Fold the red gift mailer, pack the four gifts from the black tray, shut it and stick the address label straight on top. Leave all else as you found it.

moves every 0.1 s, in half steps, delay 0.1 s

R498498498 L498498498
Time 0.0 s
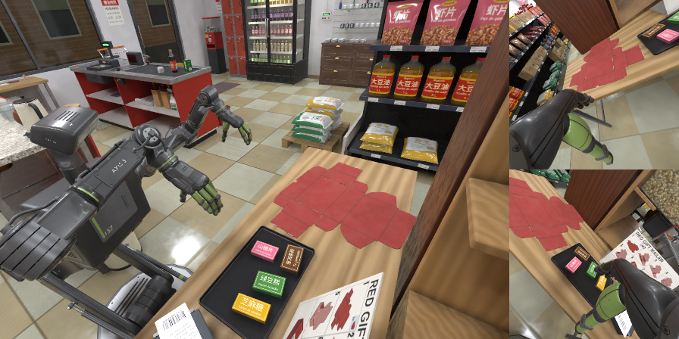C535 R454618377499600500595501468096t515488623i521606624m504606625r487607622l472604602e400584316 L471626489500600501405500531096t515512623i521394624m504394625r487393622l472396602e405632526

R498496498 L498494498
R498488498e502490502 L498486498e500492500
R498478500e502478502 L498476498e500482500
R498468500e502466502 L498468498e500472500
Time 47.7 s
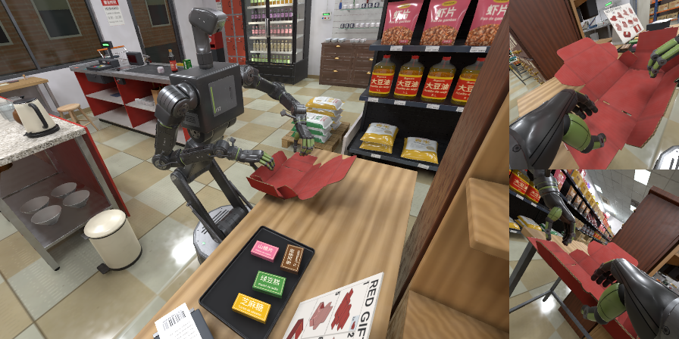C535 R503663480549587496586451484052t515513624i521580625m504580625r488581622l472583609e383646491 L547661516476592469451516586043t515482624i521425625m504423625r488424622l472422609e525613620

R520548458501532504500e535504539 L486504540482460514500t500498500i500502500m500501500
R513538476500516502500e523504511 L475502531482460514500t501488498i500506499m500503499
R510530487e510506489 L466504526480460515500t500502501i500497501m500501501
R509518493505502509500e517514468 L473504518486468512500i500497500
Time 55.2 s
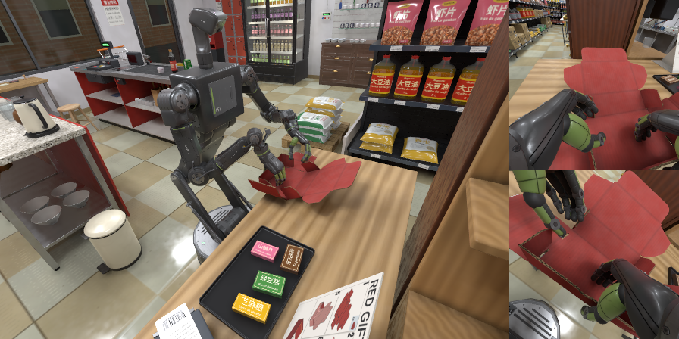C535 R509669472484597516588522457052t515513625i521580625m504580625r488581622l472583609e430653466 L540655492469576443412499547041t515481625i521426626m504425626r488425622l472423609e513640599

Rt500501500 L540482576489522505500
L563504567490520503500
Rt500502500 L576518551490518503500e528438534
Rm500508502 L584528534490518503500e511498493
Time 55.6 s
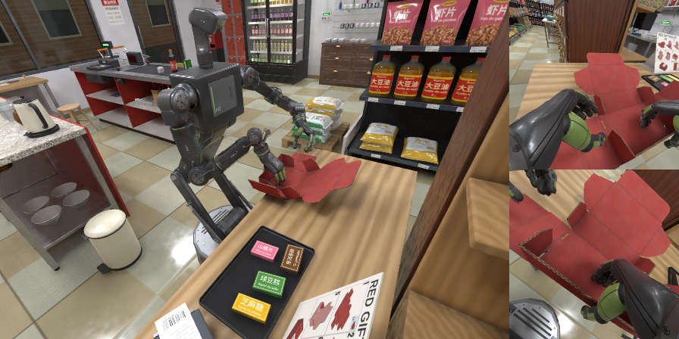C535 R509669472484597516588522457052t515513625i521580625m504580625r488581622l472583609e430653466 L550652508459571443420501560041t515481625i521426626m504425626r488425622l472423609e520620619

L580532519490518503500e507532467
Rt501501500 L548522505494512501500
L514506498498504500500
Rm501509503
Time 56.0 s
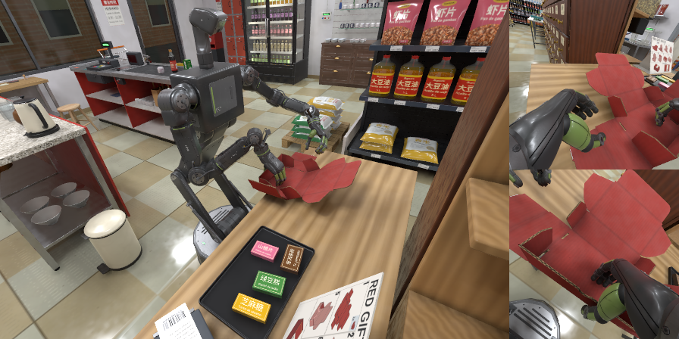C535 R509669471484597516588522457051t515513625i521580625m504580625r488581622l472583609e430653466 L563657512452567444426504568041t515481625i521426626m504425626r488425622l472423609e522622615

hold
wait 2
Rt500501500 Lt500501500i500498500
Rm500509503 Lt500512501i500484499m500492500r500497500
Lt499531498i500465493m500477498r500483499l499491499
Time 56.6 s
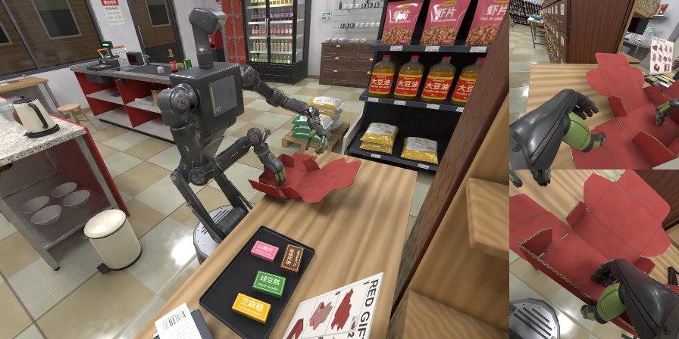C535 R509669471484597516588522457051t516514625i521580625m504580625r488581622l472583609e430653466 L563657512452567444426504567041t515481625i521425626m504425626r488425622l472423609e522623615

Rt499501500 Lt500545489i500455486m500459491r500468496l498476494
Lt499541484i500462483m500455484r500459489l497464484
Lt498526485r500463485l497466479
Rt500500499 Lt500512489i500490493l500478483
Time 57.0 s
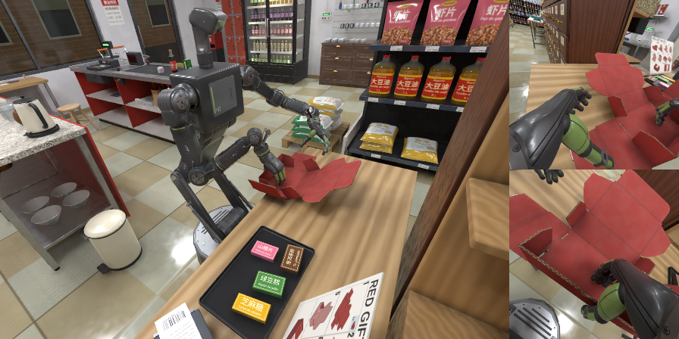C535 R509669471484597516588522457051t515514624i521580625m504580625r488581622l472583609e430653466 L563657512452567444426504567096t515524617i522380614m504386618r488394618l470400604e522623615

Lm500494496r500488492
Rm499509503 Lt502502497r500495496l501495495
Ll500497496
hold
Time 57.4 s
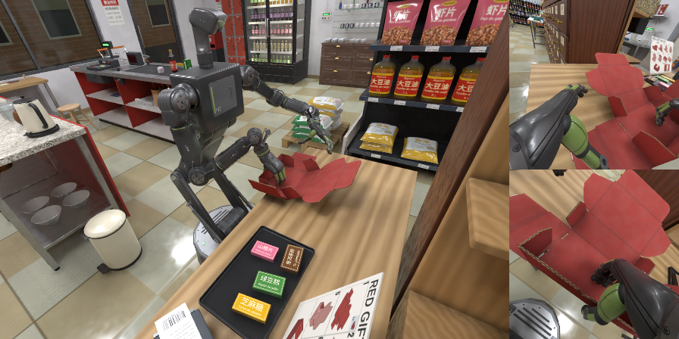C535 R509669471484597516588522457051t515513624i521580625m504580625r488581622l472583609e430653466 L563657512452567444426504567096t515536606i522370607m504370609r487370605l470377586e522623615

Rt500500501m500510503 L510506487498500502500t500499501i499501501m500501501r500501502l500500499
L529522464491500507500t500495504i499503502m500503501l500500499
L542532445486500510500t500498502i500501501m500501501
L541534435484500510500t500495504i500503502m500502501
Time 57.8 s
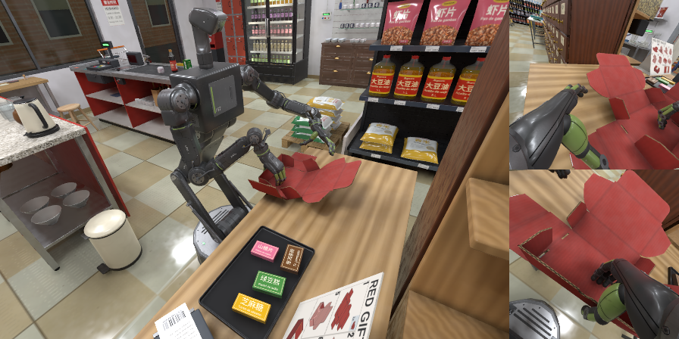C535 R509669472484597516588521457052t515513624i521580625m504581625r488581622l472583609e430653466 L566659509450564441426504567096t515535607i521371608m504371609r487370606l470378587e523627610

L526530431484500510500t500502499i500500501m500500501
Rm500510502 L496520429484500510500t500502499
Rt500502500 L469510431484500510500i500499500m500499500
L452504437484500510500i500500499
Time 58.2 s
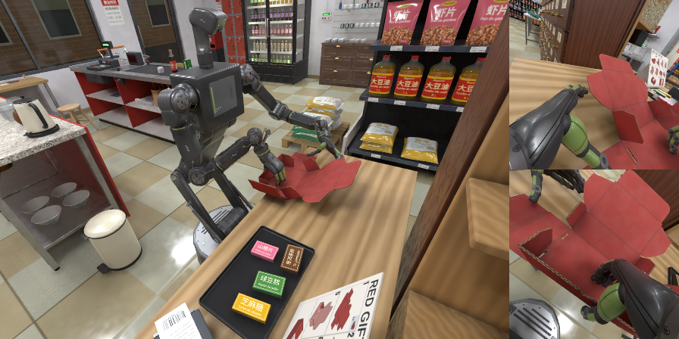C535 R509669471484597516588522457052t515512624i521580625m504580625r488581622l472583609e430653466 L571665494445552435426506567096t515534609i521372609m504372610r487371606l471379588e525636592

L441502457484500510500
L431500490484500510500
L427496520486500510500
L427494534491498507500
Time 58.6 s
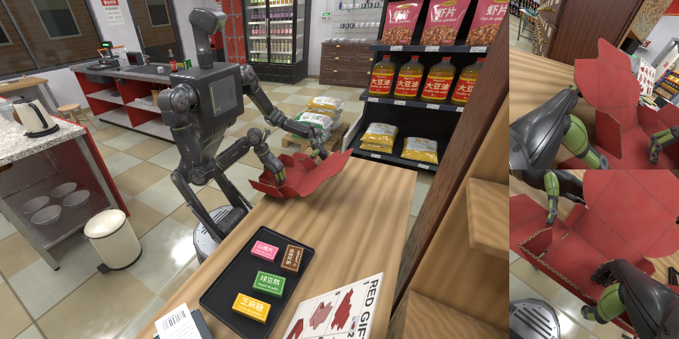C535 R509669471484597516588522457052t515513624i521580625m504580625r488581622l472583609e430653466 L558666485441539429426508567096t515535608i521372608m504371610r487371606l471379588e517643588

L434494537495498503500e452500556
L445494531493496505500e455498546
L457496520491492509500i501500501e452504528
L471496508486488512500
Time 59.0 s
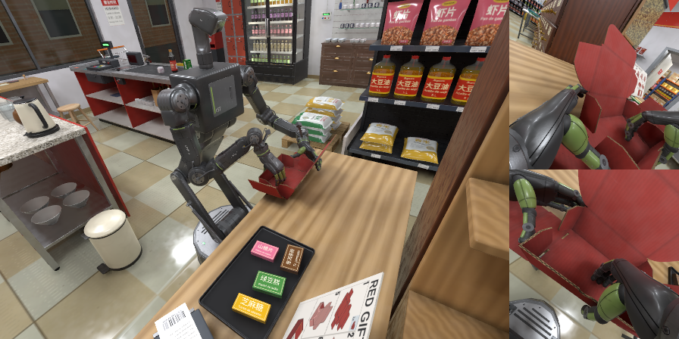C535 R509669472484597516588522457052t515513624i521580625m504581625r488581622l472583609e430653466 L543664493441532426424509564096t515535608i520372608m504371610r487371606l471379588e505644599

L478496501484486514500
L482498501484484514500i500502502
L486504502488488512500i500503502
L492516499493494507500
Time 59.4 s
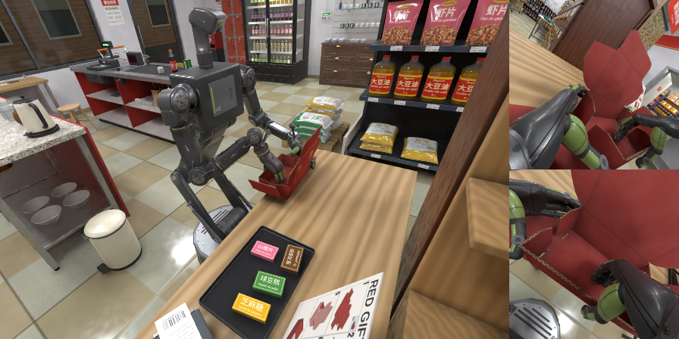C535 R509669472484597516588522457052t515513624i521580625m504581625r488581622l472583609e430653466 L538663494447518417417508555096t515535608i522370608m504371610r487371606l471379588e493647600

L498520498
Rm500509503 L498516498
Rt501501500 Li499503502l499497497
Li499503502l499497496
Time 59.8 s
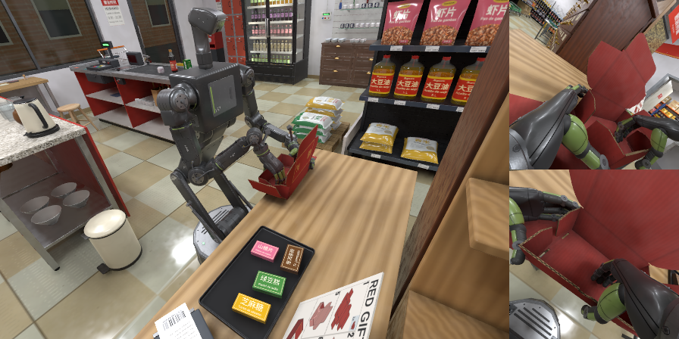C535 R509669472484597516588522457052t515514624i521580625m504582625r488581622l472583609e430653466 L537664494450515415415509552096t515535608i522371608m504371610r487371606l471379588e489648598

Ll499498497
R498494500e508498487 Li499504502l499498498
R500452500m500508503e535486454 Ll499500500
R505418497502494498500e550474428
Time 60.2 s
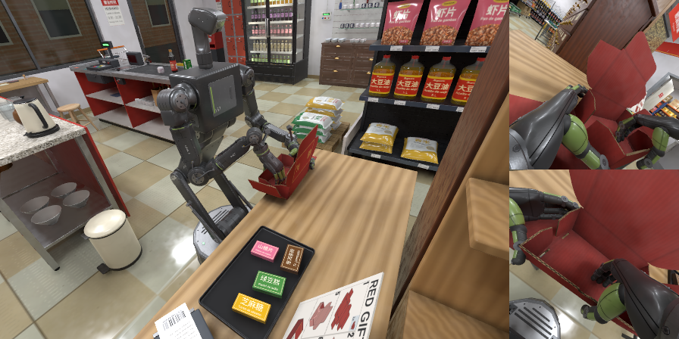C535 R508668472483597517588523457053t516514624i521580625m504585627r488581622l472583609e430653465 L537665494450516415415509552096t515535608i522371608m504371610r487371606l470376584e489648599

R503412494497482490500t499499500m500494498e541466421 Li499503501l500500501
R501422494494474485500m500492497e525464421 Lt500499500
R501428492492470483500m500493498e515468433
R499434492493470481500e511476453
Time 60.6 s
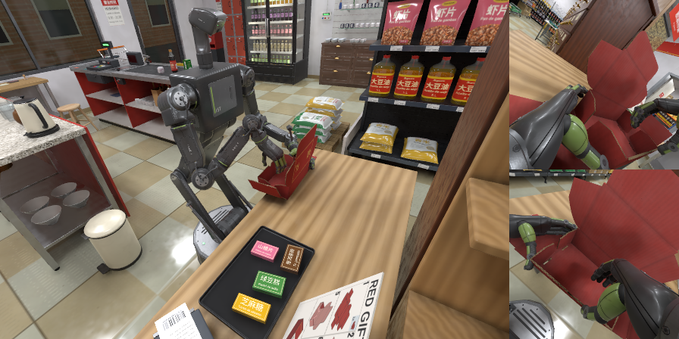C535 R509650471488598513593516467053t515513624i521580625m504584626r488581622l472583609e439646449 L537665494450517415415509552096t515536607i521373608m504371610r487371606l469376584e489648599

R499436492493470481500e507482465 Lt500498501i499502501
R501448492492474483500 Lt500498502
R501474494 Lt500499501i499499500m500501501r500503502l500501501
R500494498 Lt500497502i500500501m500502501r500506504l501504504
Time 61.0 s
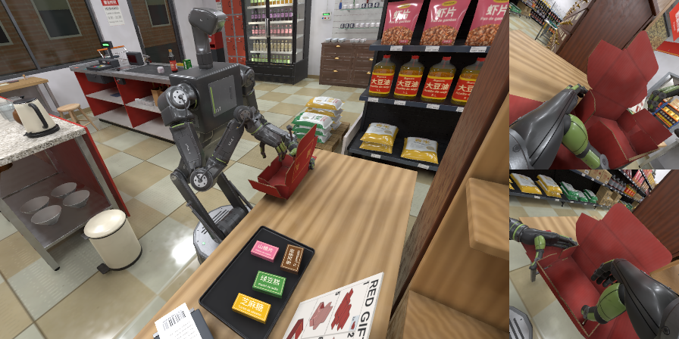C535 R510637469500600505599500488052t515513624i521580625m504581626r488581622l472583609e440642440 L537665494450517415415509552096t515535607i521373608m504371610r487371606l470377585e489648599

Lt500496503i500501501m500503501
Lt500495504i501504503m500503501r500504503l500500501
Ll499497497
hold
